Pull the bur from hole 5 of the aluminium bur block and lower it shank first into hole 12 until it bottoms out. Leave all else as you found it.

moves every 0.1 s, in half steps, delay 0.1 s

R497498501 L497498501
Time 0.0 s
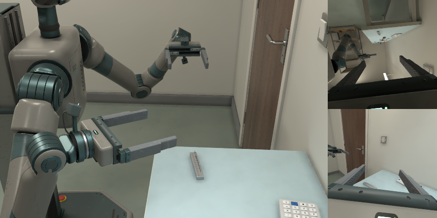C528 R496616436587507550550503413128e403689403 L522628565505511401600501505128e469687650

L499500496501502496500
L500502487502504492490
L501506469504510480500
L503512451508514469490
L503516430510522457500
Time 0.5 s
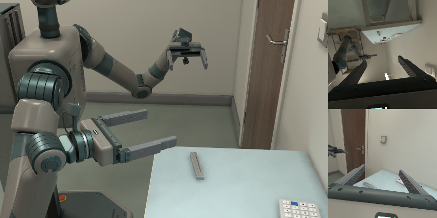C528 R495616436587507550550503413128e403689403 L522629563504512401600497503118e471687649

L504522413513526445490
L507524406515530440500
L506524403516530436491
L507524406516530436500
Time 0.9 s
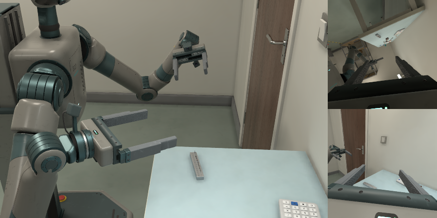C528 R496616436587507550549503413128e403689403 L523632551494518402595471489098e479686639

L504526407518530436490e558470428
L506524409518530436500
L505524411516530436490
L504524413516530436500
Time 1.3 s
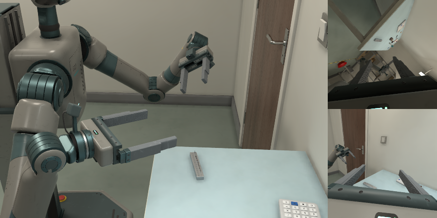C528 R496616436587507550549504413128e403689403 L525636535486531406575442470079e489681628

L503526417516530436490
L503526419517530434500
L502524421517530434490
L503524423516530436500e537462443
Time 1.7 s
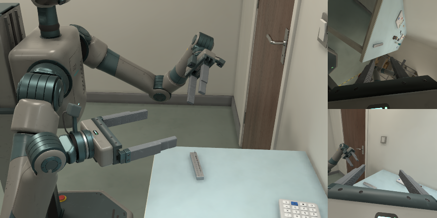C528 R496616436587507550549504413128e403689403 L526640522484543411548425455059e496675618

L501524425516532436490e533464443
L500526427516532436500e528466446
L500526429516530436490e526464452
L500528433516530436500e522466457
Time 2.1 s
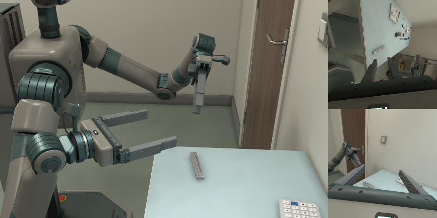C528 R496616436587507550549504413128e403689403 L526645509486556418510419443039e501669609

L500528435516530436491e520470458
L498528439517530434500
L496528440516530436494
L495528442516530436500
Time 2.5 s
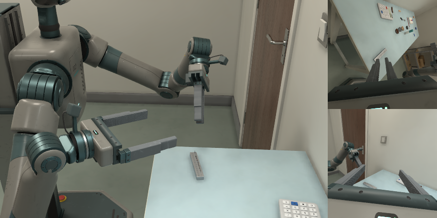C528 R496616436587507550549504413128e403689403 L526650497496567426467429437021e505664602

L495530444516532436500
L494532448516532436500e509482471
L495532450516532436500e506488475
L494532454514530437500
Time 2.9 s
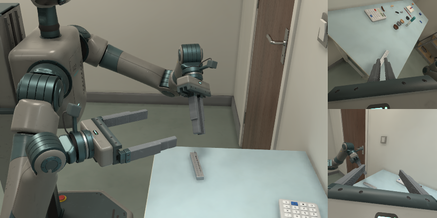C528 R495616436587507550550504413128e403689403 L526655487509573432434453441015e507660598

L492530458515528440500
L494526467513524447500
L494522473510520457500
L496516480506516466500
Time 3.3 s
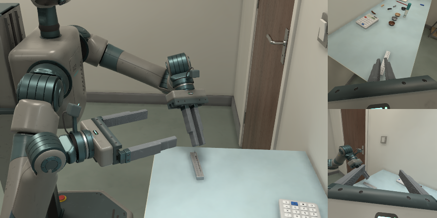C528 R495616436587507550550504413128e404689403 L525661480523573436415484451015e508658594

L495512488505512477500
L496506492
L497502497502504494500
hold
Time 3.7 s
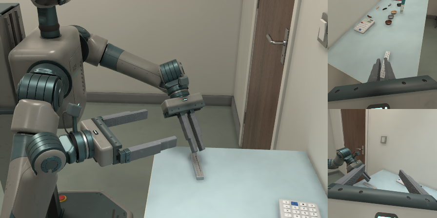C528 R496616436587507550550504413128e404689403 L525664477530571436410499457015e508657594

L499498502
hold
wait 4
L497496503e497506497
hold
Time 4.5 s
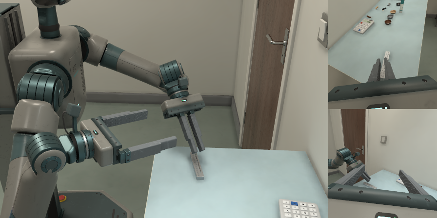C528 R495616436587507550550504413128e404689403 L525664477530571436409500458015e508657594

L495496503
hold
hold
hold
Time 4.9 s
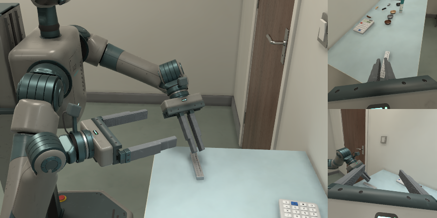C528 R495616436587507550550504413128e403689403 L524663477530571436409500458015e508657594

L499506502
L499514502
L500522500
L500526500
L500524500
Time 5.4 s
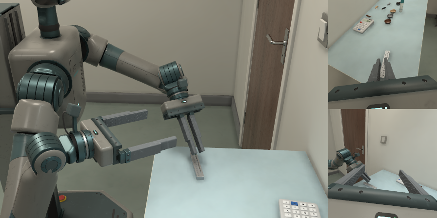C528 R495616436587507550550504413128e403689403 L524665477530571436409500458015e507659594

L497522501
L497514501
L497510501
L499504502
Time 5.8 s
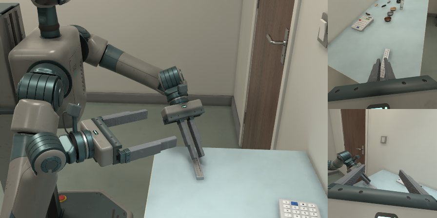C528 R496616436587507550550504413128e403689403 L525669477530571436409500458015e506661595

hold
hold
hold
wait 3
L497498501500500500486
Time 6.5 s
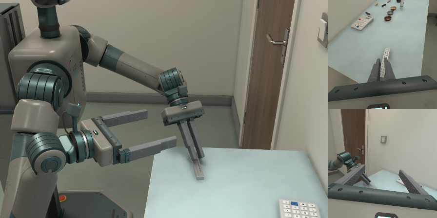C528 R495616436587507550550504413128e403689403 L525670477530571436409500458015e506661595

hold
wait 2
L497496501
L497494501
L497490501
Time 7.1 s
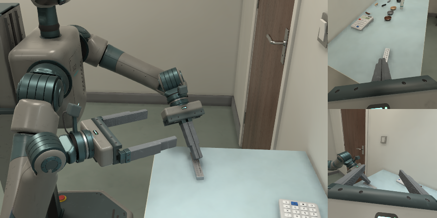C528 R496616436587507550550504413128e403689403 L525670477530571436409500458001e506661595

L499488502
L499484502
L499482502
L497484501
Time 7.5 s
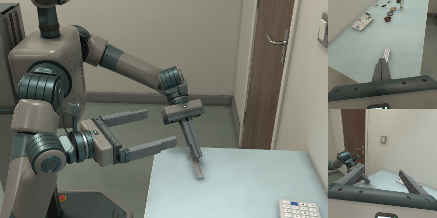C528 R495616436587507550550504413128e403689403 L525669477530571436409500458001e507660595

hold
L497494503
hold
hold
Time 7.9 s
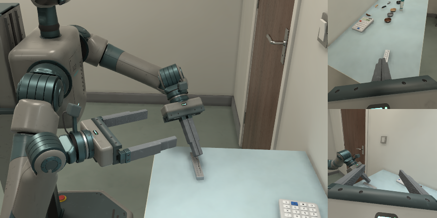C528 R495616436587507550550504413128e403689403 L524667477530571436409500458001e507659594

hold
L497490501e499502491
L498484499
L499478491
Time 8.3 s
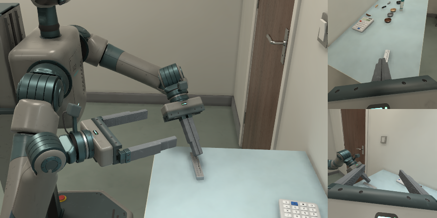C528 R496616436587507550550504413128e403689403 L525667477530571436409500458001e507659594

L502478482
L503480463
L504486447
L505492432
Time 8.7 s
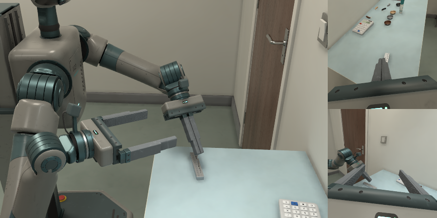C528 R496616436587507550550503413128e403689403 L525663473529571436409500458001e508657591

L504498428
L505506439e504474455
L502512454e505476472
L502514473e504484487
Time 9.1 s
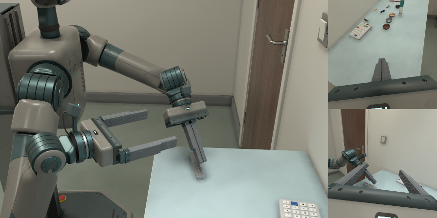C528 R496616436587507550549504413128e403689403 L526664462530571436409500458001e508654582

L500516487
L499514496
L498512499
L497508501
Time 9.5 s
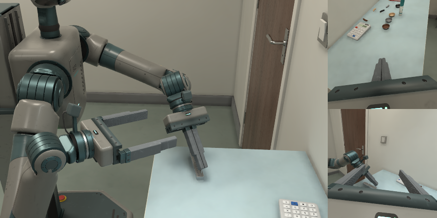C528 R496616436587507550550504413128e404689403 L526667459530571436409500458001e509652580

hold
hold
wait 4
L499502502
L499506502
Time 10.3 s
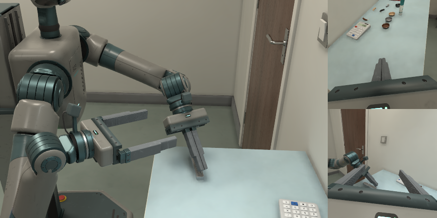C528 R495616436587507550550504413128e404689403 L526668459530571436409500458001e508653580

hold
hold
L497502501
hold
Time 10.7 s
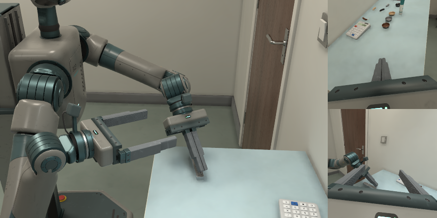C528 R495616436587507550550503413128e404689403 L526669459530571436409500458001e508653581

hold
hold
hold
hold
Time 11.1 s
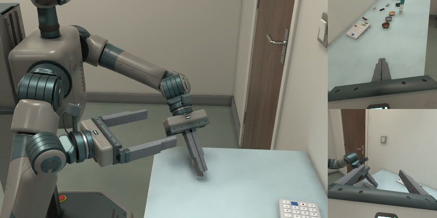C528 R496616436587507550550504413128e404689403 L526669459530571436409500458001e508653581

hold
L499500502
L499504502
L499508502
L499508502
L497506501
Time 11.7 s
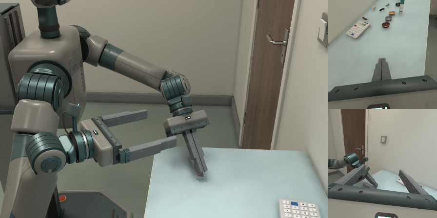C528 R495616436587507550550504413128e404689403 L526670459530571436409500458001e508654581

hold
hold
hold
L497502501500500500513
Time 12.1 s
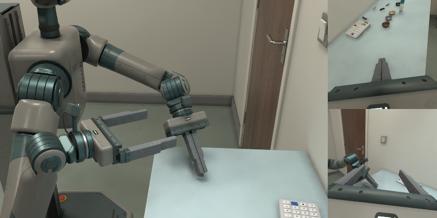C528 R495616436587507550550503413128e404689403 L526670459530571436409500458001e508654581

hold
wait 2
L499496504
L499488504
L499478504500500500508
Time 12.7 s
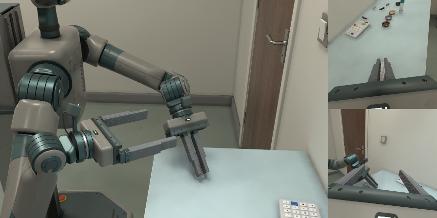C528 R495616436587507550550504413128e404689403 L526671459530571436409500458014e508654581

L496458505
L493440510500500500516e510470495
L486420525e514460502
L480408538500500500508e518454510
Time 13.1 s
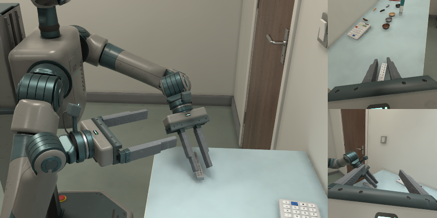C528 R496616436587507550550504413128e404689403 L526666460530571436409500458034e509651581

L477410547e519454521
L477424547e515464519
L483450534e510474516
hold
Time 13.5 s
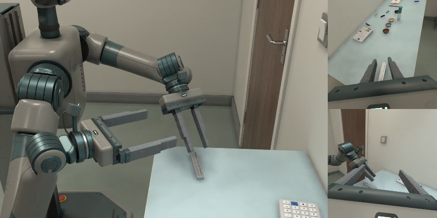C528 R495616436587507550550504413128e404689403 L523652466530571436409500457042e512644583

hold
hold
hold
hold
